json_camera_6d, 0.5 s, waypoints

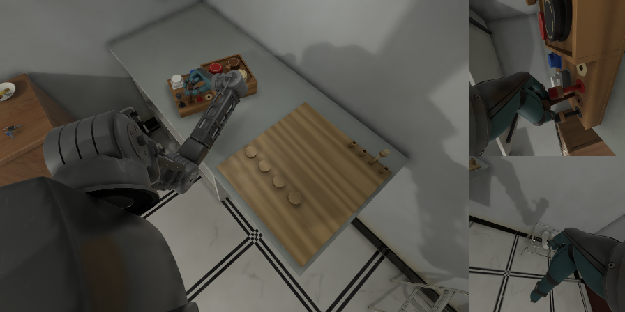R 342 646 322, 0 44 90, 95 -28 14, 96, tips 15 -12 123, 21 106 124, 4 106 125, -13 107 122. L -185 -266 828, -88 35 32, 22 90 -38, 11, tips 17 -32 123, 23 -57 125, 6 -60 125, -10 -43 55. Base. Head 72 64. Camera 1501, 0 -44 -90
{"right": {"position": [0.342, 0.646, 0.322], "rotation": [-0.311, -0.854, 0.416, 0.950, -0.280, 0.136], "gripper": 0.096, "thumb": [0.015, -0.012, 0.123], "index": [0.021, 0.106, 0.124], "middle": [0.004, 0.106, 0.125], "ring": [-0.013, 0.107, 0.122]}, "left": {"position": [-0.185, -0.266, 0.828], "rotation": [0.416, 0.269, 0.869, 0.216, 0.899, -0.382], "gripper": 0.011, "thumb": [0.017, -0.032, 0.123], "index": [0.023, -0.057, 0.125], "middle": [0.006, -0.060, 0.125], "ring": [-0.010, -0.043, 0.055]}, "base": [0.000, 0.000, 0.000], "head": [1.255, 1.117]}

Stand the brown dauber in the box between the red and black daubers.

{"right": {"position": [0.342, 0.646, 0.322], "rotation": [-0.311, -0.854, 0.416, 0.950, -0.280, 0.136], "gripper": 0.096, "thumb": [0.015, -0.012, 0.123], "index": [0.021, 0.106, 0.124], "middle": [0.004, 0.106, 0.125], "ring": [-0.013, 0.107, 0.122]}, "left": {"position": [-0.185, -0.261, 0.837], "rotation": [0.416, 0.272, 0.868, 0.215, 0.898, -0.384], "gripper": 0.004, "thumb": [0.015, -0.035, 0.124], "index": [0.024, -0.054, 0.125], "middle": [0.006, -0.055, 0.125], "ring": [-0.010, -0.040, 0.066]}, "base": [0.000, 0.000, 0.000], "head": [1.253, 1.117]}
